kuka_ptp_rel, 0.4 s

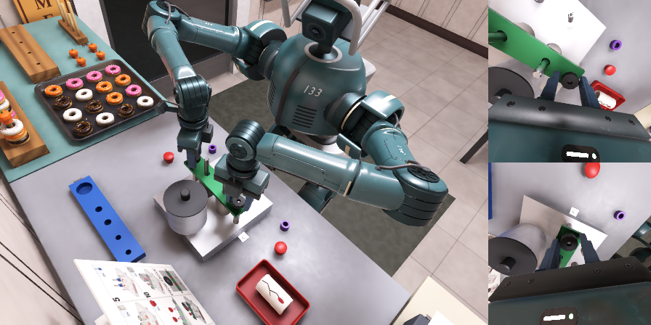R joints 114 21 -99 98 -68 88 -55, 421 -39 136, 0 0 -100, -77 -64 0, 38. L joints 118 37 -104 107 -68 87 88, 417 136 135, 0 1 -100, -38 93 1, 38. Torso joints 259. Base. Camera 716 426 771, -46 -45 -76, -76 64 8

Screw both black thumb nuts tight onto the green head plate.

R: PTP_REL {A1 -3.63, A2 0.59, A3 4.77, A4 0.24, A5 -3.17, A6 3.35, A7 -46.85}
L: PTP_REL {A1 3.69, A2 -0.72, A3 -4.39, A4 -0.34, A5 2.82, A6 -2.71, A7 45.90}
SET_torso({t1 -1.8})
